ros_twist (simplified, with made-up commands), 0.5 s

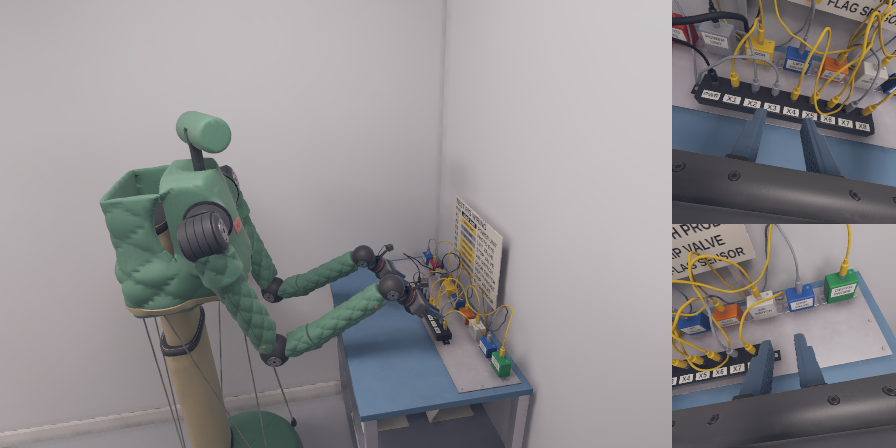R 813 -263 185, 78 0 -63, 0 -100 0, 23. L 768 7 162, 77 0 -63, 0 -100 0, 39. Base. Camera 362 -1459 1135, 9 90 -42, 99 -13 -7

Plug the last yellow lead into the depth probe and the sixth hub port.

right_twist: {linear: {x: -0.143, y: 0.151, z: -0.002}, angular: {x: -0.01, y: -0.06, z: 0.00}}
right_gripper: {position: 0.065}
left_twist: {linear: {x: -0.066, y: 0.118, z: 0.033}, angular: {x: 0.00, y: -0.06, z: 0.01}}
left_gripper: {position: 0.066}
cmd_vel: {linear: {x: 0.000, y: 0.000}, angular: {z: 0.000}}
